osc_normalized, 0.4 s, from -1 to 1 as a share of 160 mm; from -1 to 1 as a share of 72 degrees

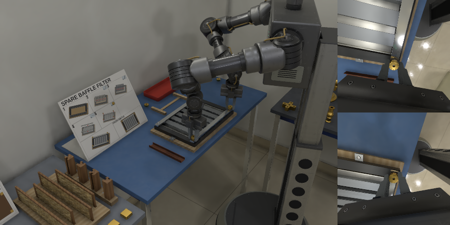R 271 -143 913, 0 0 -100, -100 -1 0, 23. L 412 171 913, 0 0 -100, -90 44 0, 23. Base. Camera 179 1545 1949, 21 -81 -54, -97 -24 -1

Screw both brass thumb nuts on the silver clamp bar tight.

[0.000, -0.003, 0.006, 0.002, 0.001, 0.004, 0.30, -0.002, 0.001, 0.005, -0.001, 0.002, -0.002, 0.40, 0.000, 0.000, 0.000]
